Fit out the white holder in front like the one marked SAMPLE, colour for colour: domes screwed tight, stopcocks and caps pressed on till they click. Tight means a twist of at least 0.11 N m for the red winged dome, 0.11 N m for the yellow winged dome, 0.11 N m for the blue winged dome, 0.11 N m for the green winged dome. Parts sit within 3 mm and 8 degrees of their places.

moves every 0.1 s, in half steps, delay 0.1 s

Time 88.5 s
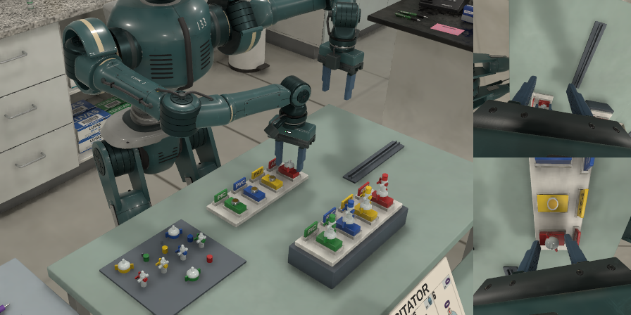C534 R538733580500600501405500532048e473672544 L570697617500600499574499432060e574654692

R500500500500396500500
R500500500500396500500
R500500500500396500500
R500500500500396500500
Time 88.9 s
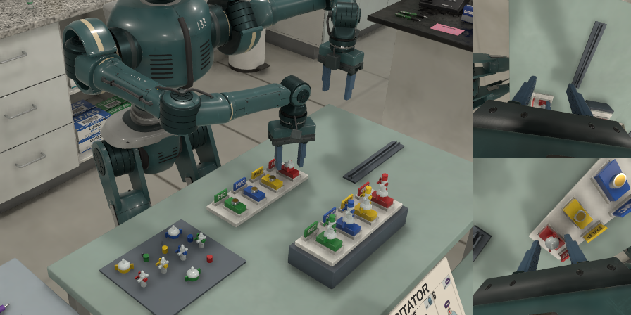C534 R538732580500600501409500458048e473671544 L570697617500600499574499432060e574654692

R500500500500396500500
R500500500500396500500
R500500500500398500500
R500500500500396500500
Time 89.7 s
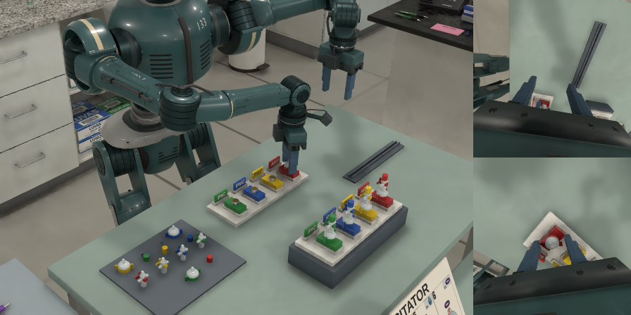C534 R538732580500600501529501404048e473669544 L570697617500600499574499432060e574654692

R500500500500396500500
R500500500500396500500
R500500500500396500500
R500500500500406500500
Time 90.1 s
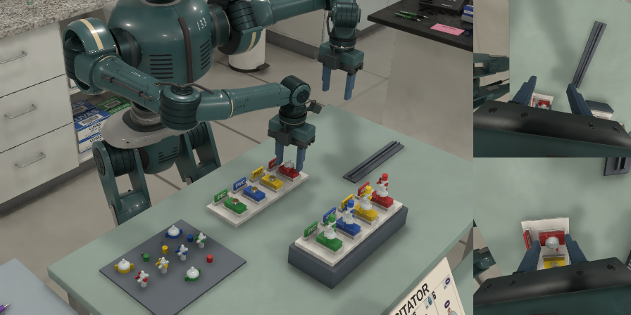C534 R538732580500600501591500459048e473668544 L570697617500600499574499432060e574654692

R500500500498424500500
R500500500498448500476
R500500500500476500500
hold
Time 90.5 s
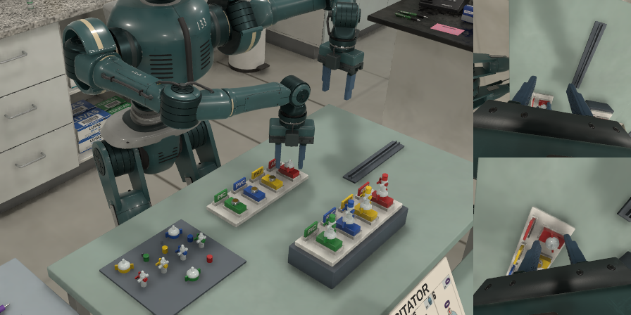C534 R538732580500600500600500497042e473668544 L570697617500600499574499432060e574654692

hold
hold
R500500500500500500497
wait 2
R500500500500514500490
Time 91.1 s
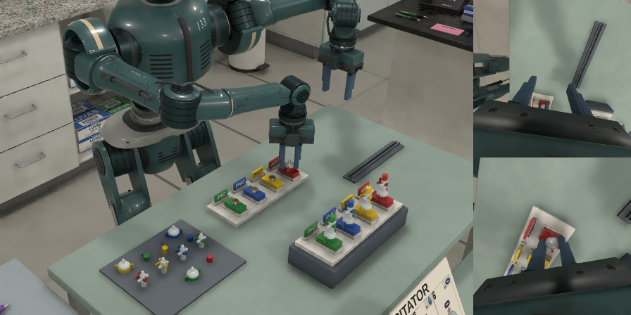C534 R538732580500600501600500498025e473668544 L570697617500600499574499432060e574654692

R502502500500542500500
R500502500500570500500
R500502500500594500500e498512500
R500502500500608500500
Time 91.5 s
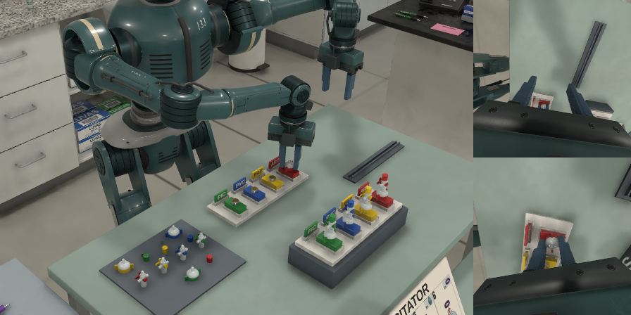C534 R538733580500600501588500453025e473669544 L570697617500600499574499432060e574654692

R500502500500612500500
R500502500500612500500
R500502500500612500500
R500502500500612500500
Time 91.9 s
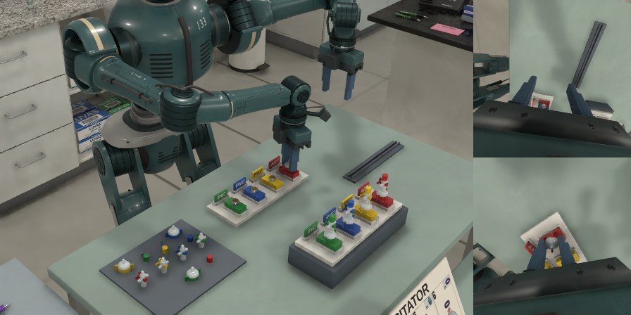C534 R538733580500600501536501407025e473670544 L570697617500600499574499432060e574654692

R500502500500612498500
R500502500500612498500
R500502500500612500500
R500502500500612500500
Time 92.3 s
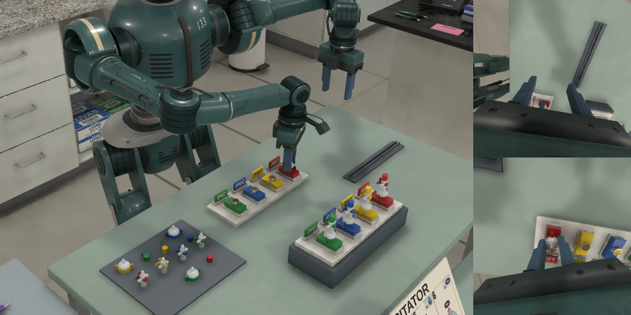C534 R538733580500600501447501415025e473671544 L570697617500600499574499432060e574654692

R500502500500612500500
R500502498500612500500
R500502498500612500500
R500502498500612500500
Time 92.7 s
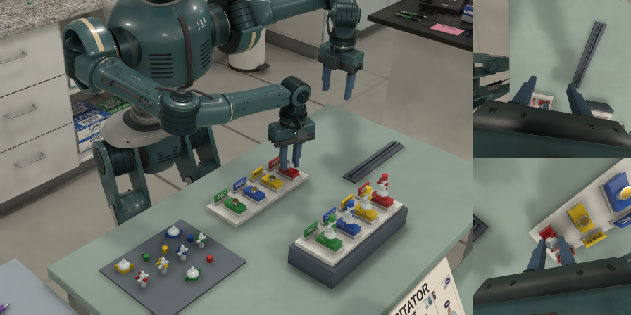C534 R538733580500600501402500480025e473672544 L570697617500600499574499432060e574654692

R500502498500612500500
R500502500500602500500
R500502500498586500500
R500502498498566500500
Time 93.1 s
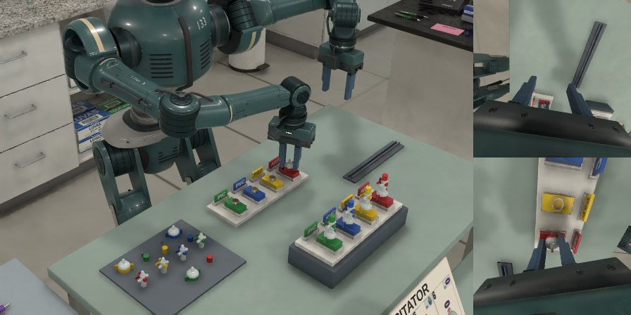C534 R538733580500600501411499545025e472673544 L570697617500600499574499432060e574654692

R500502498500548500500
R500502500500532500500
R502502500500516500500
hold
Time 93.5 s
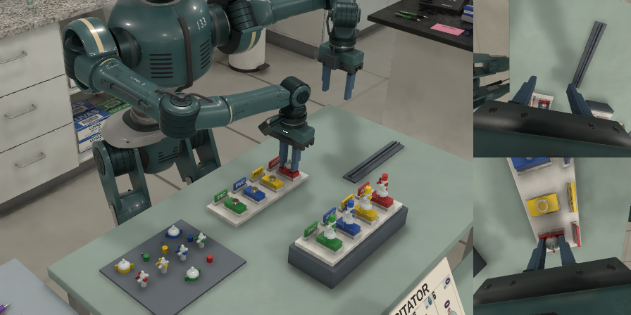C534 R538733580500600501428499569025e472674544 L570697617500600499574499432060e574654692

hold
R502502500500502498523
hold
hold
hold
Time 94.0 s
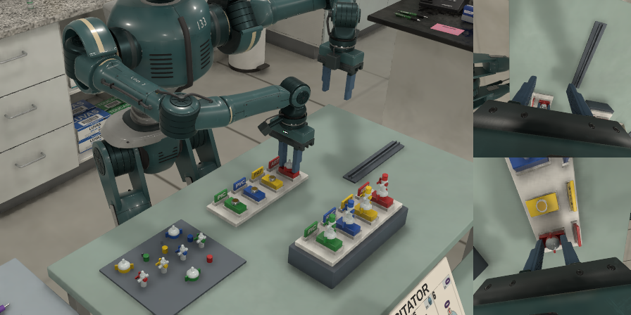C534 R538733580500600500429500570042e472674544 L570697617500600499574499432060e574654692

hold
hold
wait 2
R500486500
R498474498500498500494
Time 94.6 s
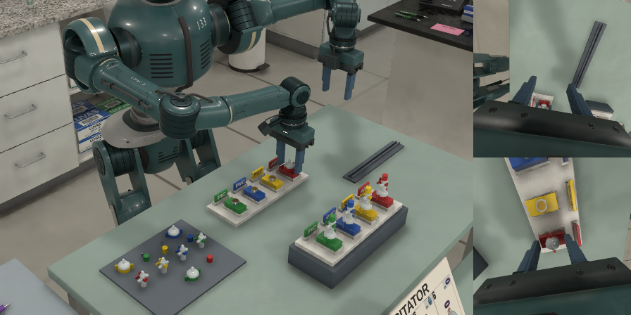C534 R538733580500600500429500570048e472673544 L570697617500600499574499432060e574654692

R485468487500492500500
R469472471500482502500
R445482445500468500500
R425496427500456500500
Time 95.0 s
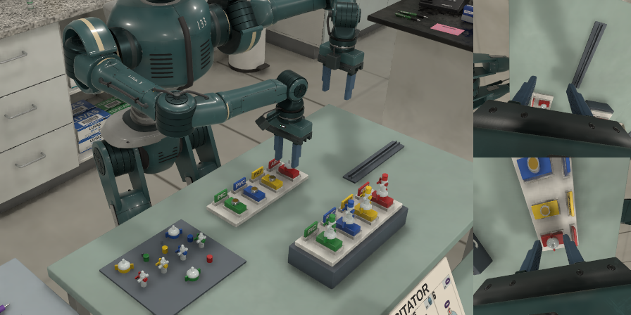C534 R535727577500600500424500565042e470671540 L570697617500600499574499432060e574654692

R411502414500448500500
R407500412500446502500
R407500410500446502500
R407500410500444502500
